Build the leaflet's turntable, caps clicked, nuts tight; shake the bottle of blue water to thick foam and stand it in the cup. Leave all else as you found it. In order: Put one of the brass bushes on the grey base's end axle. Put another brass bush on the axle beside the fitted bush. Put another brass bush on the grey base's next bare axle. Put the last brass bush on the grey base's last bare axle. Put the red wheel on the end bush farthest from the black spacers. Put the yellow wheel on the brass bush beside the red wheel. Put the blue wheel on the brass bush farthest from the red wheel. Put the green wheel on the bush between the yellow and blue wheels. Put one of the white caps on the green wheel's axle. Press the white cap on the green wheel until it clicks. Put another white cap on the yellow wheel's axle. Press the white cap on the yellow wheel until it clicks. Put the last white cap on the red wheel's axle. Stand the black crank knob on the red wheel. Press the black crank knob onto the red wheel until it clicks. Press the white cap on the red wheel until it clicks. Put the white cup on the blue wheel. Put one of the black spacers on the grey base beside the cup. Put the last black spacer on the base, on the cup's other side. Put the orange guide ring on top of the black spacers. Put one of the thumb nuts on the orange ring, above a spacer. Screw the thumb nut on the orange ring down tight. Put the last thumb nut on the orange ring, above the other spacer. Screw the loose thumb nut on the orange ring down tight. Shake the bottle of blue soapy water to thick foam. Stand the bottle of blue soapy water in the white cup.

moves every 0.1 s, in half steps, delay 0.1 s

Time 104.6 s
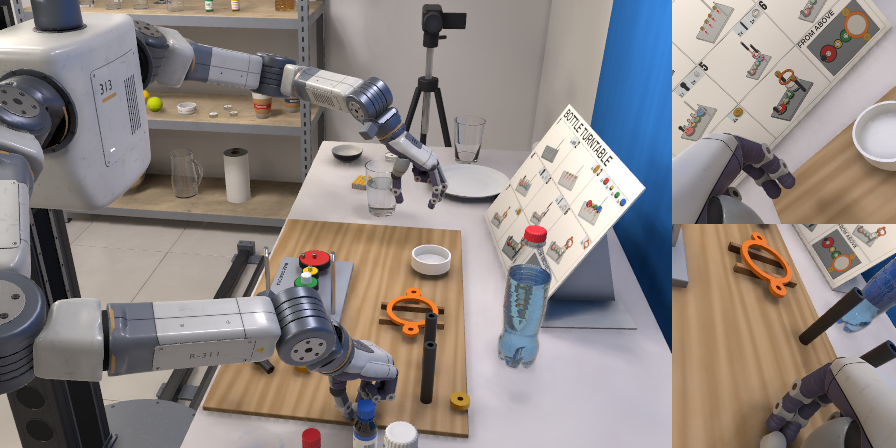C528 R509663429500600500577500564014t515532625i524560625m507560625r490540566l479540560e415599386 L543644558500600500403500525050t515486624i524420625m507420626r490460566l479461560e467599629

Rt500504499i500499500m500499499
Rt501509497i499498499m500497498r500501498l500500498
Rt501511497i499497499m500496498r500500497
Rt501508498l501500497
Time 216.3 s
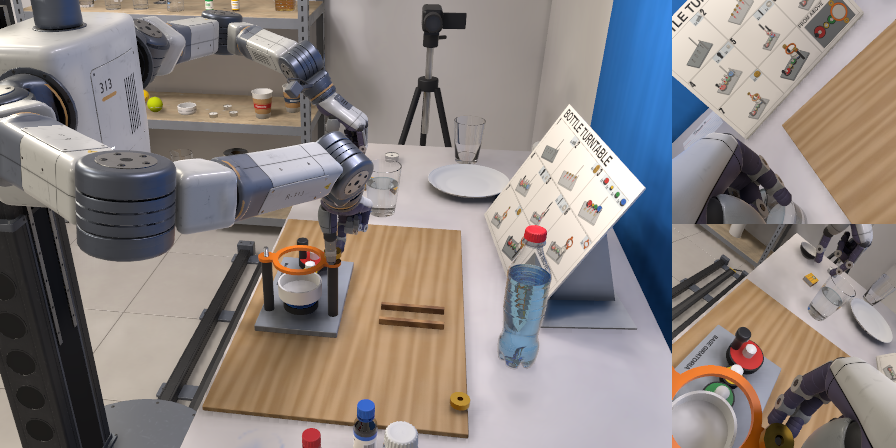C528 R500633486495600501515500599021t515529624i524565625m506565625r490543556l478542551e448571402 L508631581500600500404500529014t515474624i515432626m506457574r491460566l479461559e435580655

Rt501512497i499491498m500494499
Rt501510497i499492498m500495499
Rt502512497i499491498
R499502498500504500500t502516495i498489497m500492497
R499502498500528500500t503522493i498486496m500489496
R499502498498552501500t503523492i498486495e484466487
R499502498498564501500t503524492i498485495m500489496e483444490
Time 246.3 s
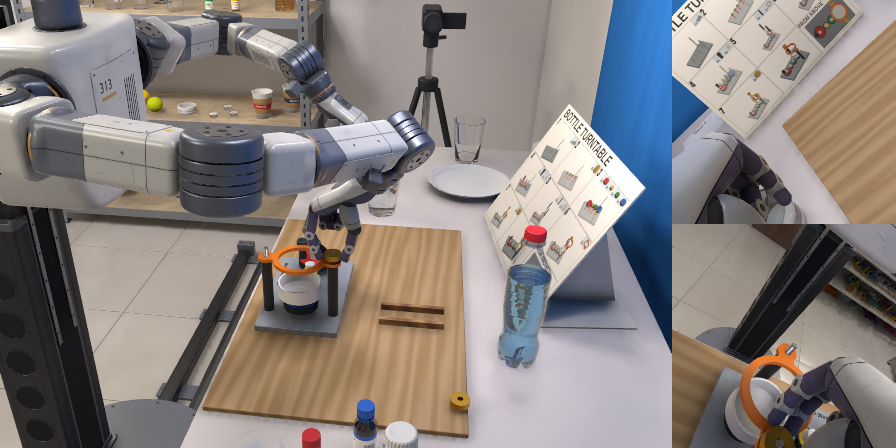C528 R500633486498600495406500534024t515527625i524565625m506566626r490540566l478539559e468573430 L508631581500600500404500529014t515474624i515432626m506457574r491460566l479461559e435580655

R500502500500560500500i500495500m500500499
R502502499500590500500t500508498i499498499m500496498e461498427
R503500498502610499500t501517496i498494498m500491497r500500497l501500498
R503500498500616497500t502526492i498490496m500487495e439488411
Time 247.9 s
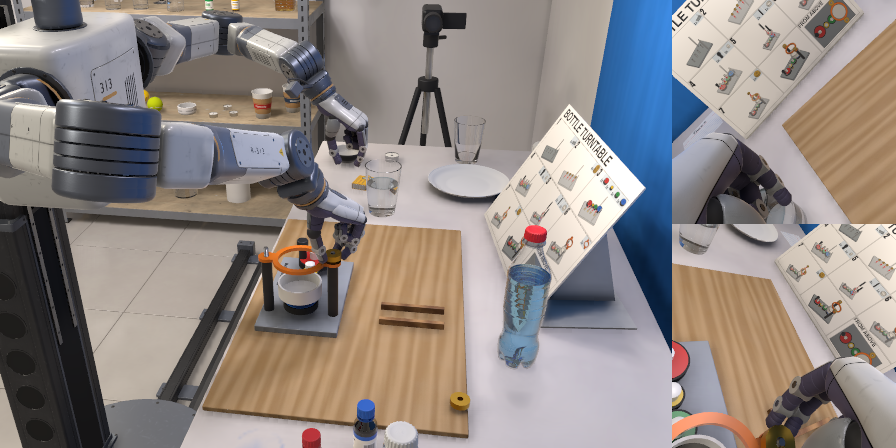C528 R500634486496600504586501551019t515529624i525562625m506565625r490541557l478540552e446556401 L508632581500600500404500528014t515474624i515432626m506457574r491460566l479461559e435580655

R499500496500606500500r499501499l500501499
R500500497500616500500
R499500498498620501500e572512581
R499500498498620501500e572498594
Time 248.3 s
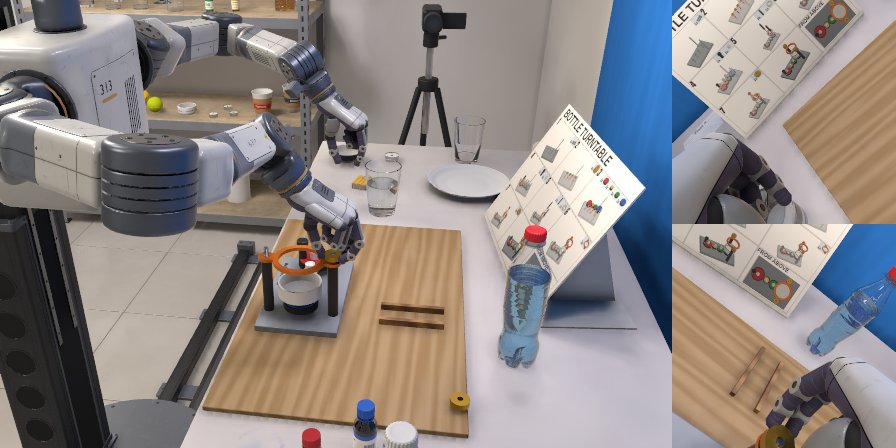C528 R500634486500600505598501480019t515529624i525562625m505564625r490542556l478541551e453567407 L508631581500600500404500528014t515474624i515432626m506457574r491460566l479461559e435581655

R499500498498620501500e565492601
R497500500497616500500e552472598
R497500500497598500500t501519494i497489497m500489496r500501499e537452587
R496500498498574501500t500517495i498490497m500490496e521446568
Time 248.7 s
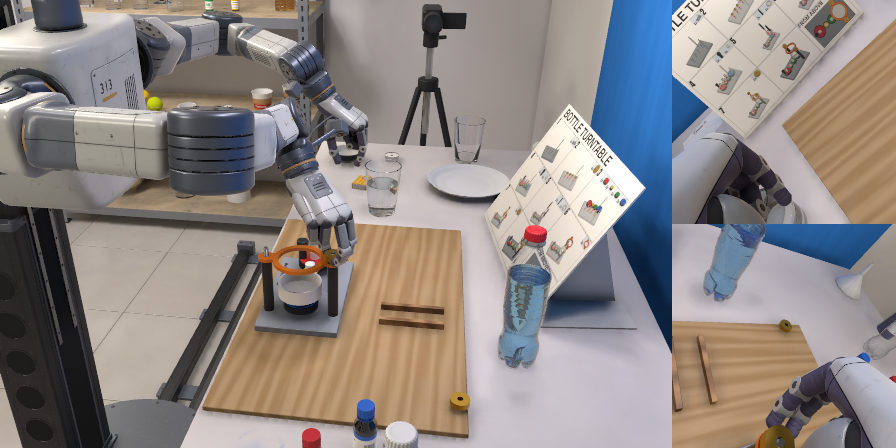C528 R500634486504600503552501415019t516529624i524562625m505564625r490542556l478541551e466566427 L508631581500600500404500529014t515474624i515432626m506457574r491460566l479461559e435581655

R498498497498542501500t500515495i498491497
Rt500517495i498490496
Rt500520493i497489496m500489495
Rt501523492i498488496m500488495
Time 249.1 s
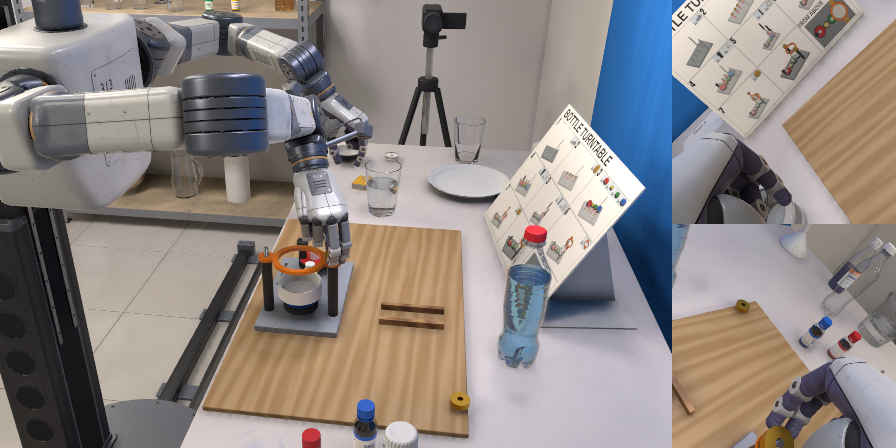C528 R500634486504600501528500404020t516528624i524562625m505563625r490543555l478541551e469559436 L508632581500600500404500529014t515474624i515432626m506457574r491460566l479461559e435581655

R497500500500500500500t501525492i498488496
hold
R499498498
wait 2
R500500500500500500500
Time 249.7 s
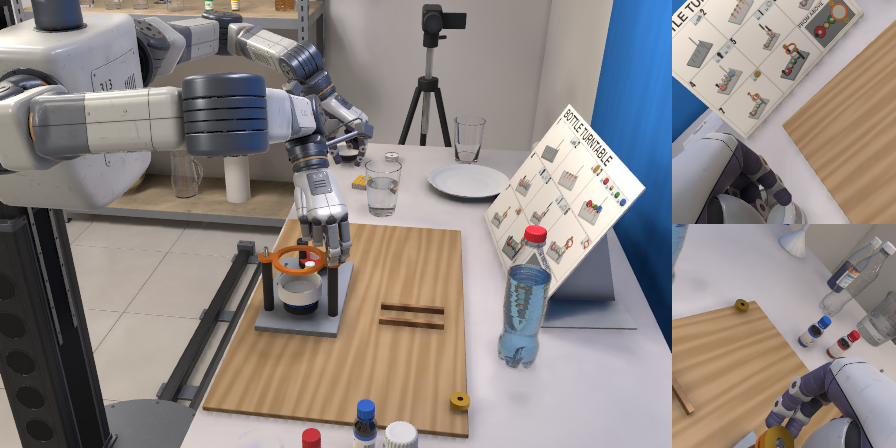C528 R500634486504600501527500404019t516529624i525562625m505563625r490543555l478541551e469559436 L508631581500600500404500529014t515474624i515432626m506457574r491460566l479461559e435581655

hold
hold
R499500498
R499500498500498500500t500516495i498492497m500491496
R499500498502494499500t500504499i499498499m500498499
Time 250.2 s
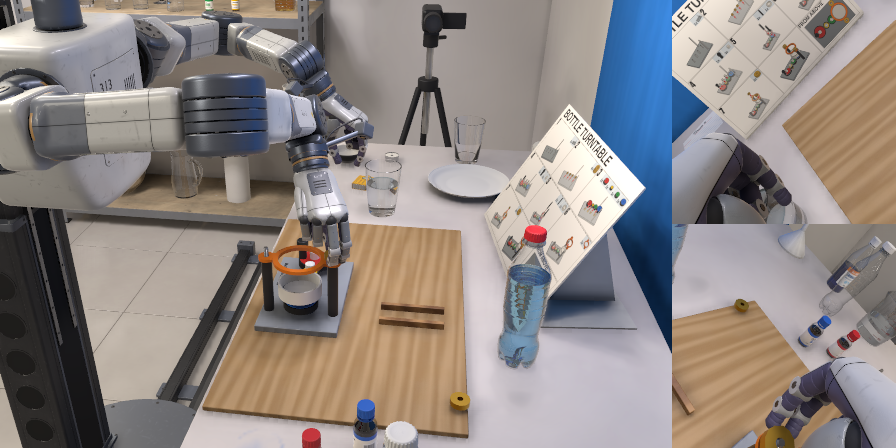C528 R500634486504600501527500404019t515529624i525562625m505564625r490543555l478541551e469559436 L508631581500600500404500529014t515474624i515432626m506457574r491460566l479461559e435581655

R496498498502480499500t500498500i500502500m500502500
R498498497501450502500t500497500i500504500m500504500
R499500498501420502500t499494500i500507500m500507500r500500501l500500501e476476456
R500498500500398500500t499494500i499508500r500499504l500499504
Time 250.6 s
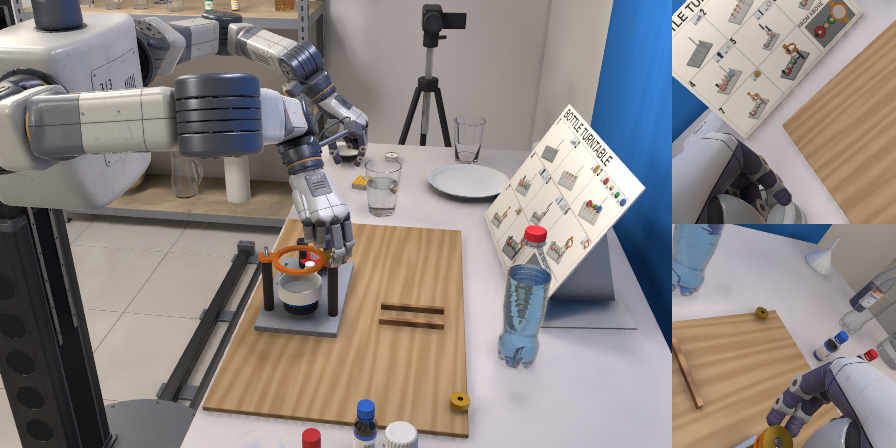C528 R500634486503600503549501413026t516526624i525565625m505567625r490543555l478541551e468558433 L508632581500600500404500529014t515474624i515432626m506457574r491460566l479461559e435581655

R500498500502382499500i499506500m501504500r501497505l501497504e449476414
R500498500502376499500t500499500i499502500r500498506l501498505
R499500498502376499500t500501500r500499503l501500503e430492405
R500500500502382499500r500500502l501500503
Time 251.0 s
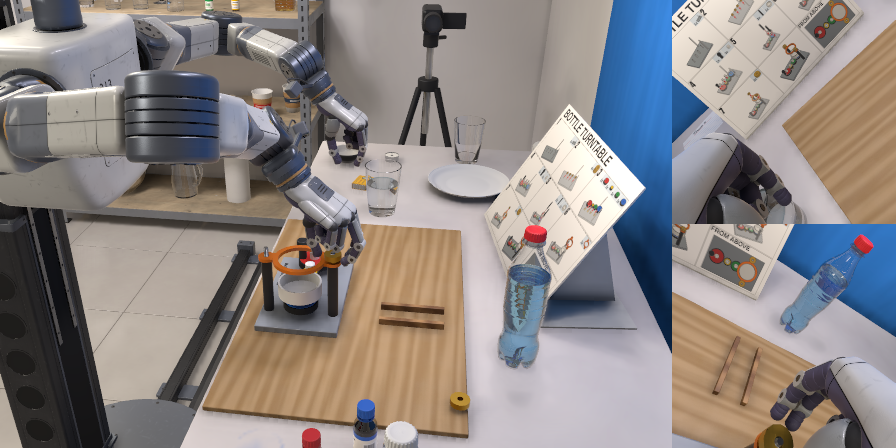C528 R500634486500600504597501476036t515521624i524572625m506572625r490540562l478539556e459554417 L508631581500600500404500529014t515474624i515432626m506457574r491460566l479461559e435581655

R500498500502390499500r500500502l500500503e443488440
R503498500502412499500r500500502l500500502
R503498500502434499500r500500502l500500502e479470491
R503500500501446502500r500500502
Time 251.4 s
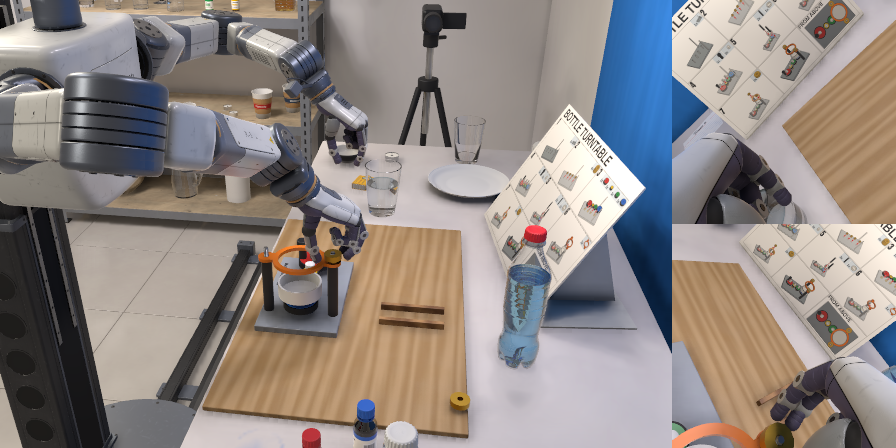C528 R500634486497600503590501544035t515522624i524571625m506572625r490540564l478539559e448551405 L508631581500600500404500529014t515474624i515432626m506457574r491460566l479461559e435580655

R503498500501450502500
R503498500502452499500
R502500499502450499500e497528485
R502500499500448500500e497574468
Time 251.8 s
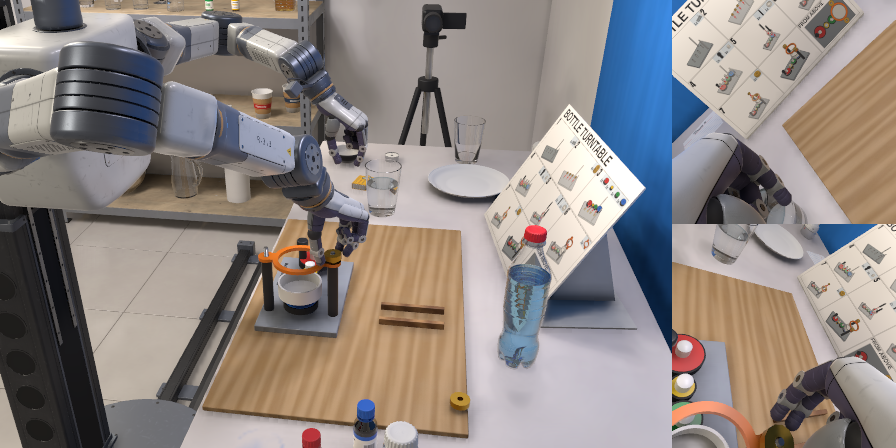C528 R500634486496600503569501572035t515522624i524571625m506572625r490540566l479539560e447546406 L508631581500600500404500529014t515474624i515432626m506457574r491460566l479461559e435581655

R500502500500446500500e498594467
R499500498502446499500
R499500498500440500500
R500500500500424500500
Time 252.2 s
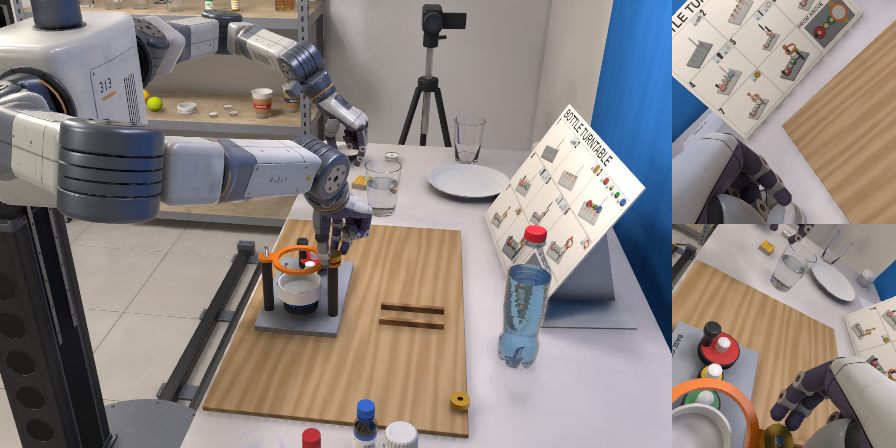C528 R500634486495600502538500592035t515522624i524571625m506572625r490540566l479539560e446561401 L508631580500600500404500529014t515474624i515432626m506457574r491460566l479461559e435580655

R500500503500408500500
R501502502500392500500e554542555
R501500502500382500500
R500500503500378500500e568516589
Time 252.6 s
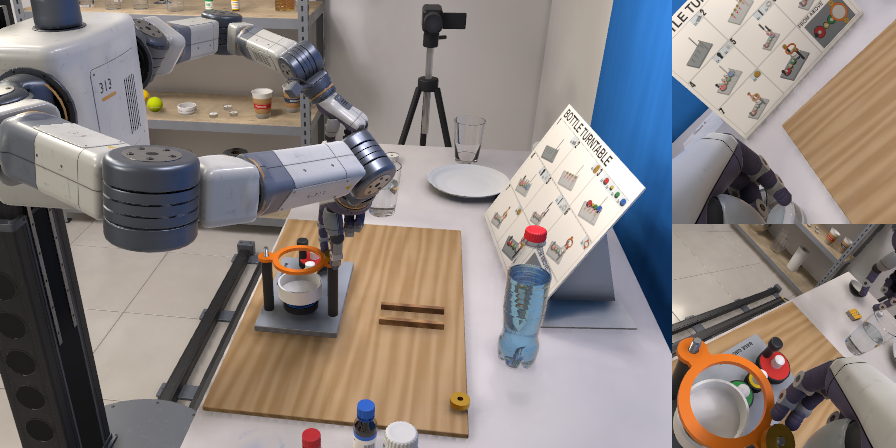C528 R500634486495600498473501596035t515522624i524571625m506572625r490540566l479539560e454571407 L508631581500600500404500528014t515474624i515432626m506457574r491460566l479461559e435580655

R500500503500374500500
R500500500500390500500e553498588
R500500500500412500500
R500500500497446500500
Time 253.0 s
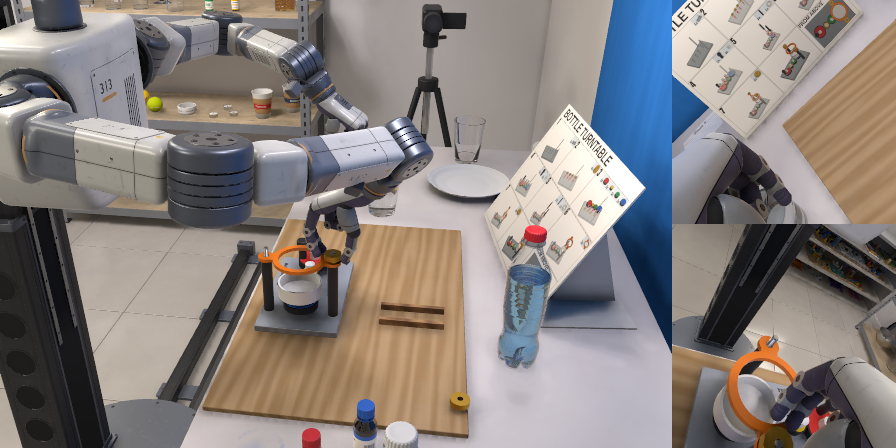C528 R500634486497600497412499547035t515522624i524571625m506572625r490540566l479539560e466574425 L508632581500600500404500528014t515474624i515432626m506457574r491460566l479461559e435581655

R500502500497476500500
hold
hold
hold
Rt500505500i500496500m500495500
